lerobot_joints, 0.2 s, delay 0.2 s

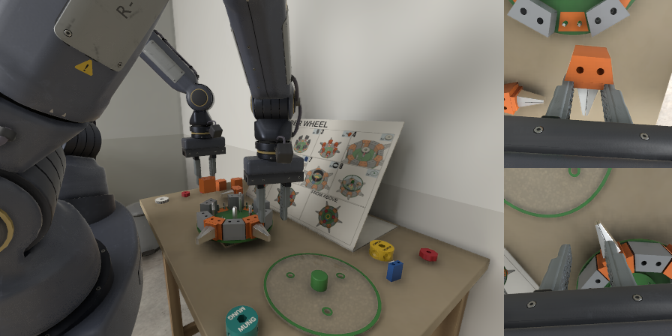R joints 1 36 23 108 -41 54 -25, 428 -115 90, 0 0 -100, -95 30 0, 36. L joints -36 25 -25 119 -14 44 112, 371 142 109, -1 0 -100, -100 3 1, 29. Torso joints 491. Base. Camera 175 -487 300, 47 85 -24, 87 -49 -2
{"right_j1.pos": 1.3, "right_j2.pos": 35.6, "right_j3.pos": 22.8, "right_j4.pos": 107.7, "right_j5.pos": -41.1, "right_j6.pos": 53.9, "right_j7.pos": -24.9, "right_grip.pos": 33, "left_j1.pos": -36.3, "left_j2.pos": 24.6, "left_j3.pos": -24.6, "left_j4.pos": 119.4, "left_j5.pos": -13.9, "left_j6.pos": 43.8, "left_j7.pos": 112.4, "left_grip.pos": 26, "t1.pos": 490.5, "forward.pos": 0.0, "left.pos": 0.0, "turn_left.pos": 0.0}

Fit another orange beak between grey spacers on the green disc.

{"right_j1.pos": -0.2, "right_j2.pos": 36.2, "right_j3.pos": 13.1, "right_j4.pos": 100.1, "right_j5.pos": -34.7, "right_j6.pos": 54.2, "right_j7.pos": 2.3, "right_grip.pos": 33, "left_j1.pos": -37.5, "left_j2.pos": 29.9, "left_j3.pos": -24.1, "left_j4.pos": 114.8, "left_j5.pos": -11.0, "left_j6.pos": 43.6, "left_j7.pos": 117.5, "left_grip.pos": 0, "t1.pos": 490.6, "forward.pos": 0.0, "left.pos": 0.0, "turn_left.pos": 0.0}
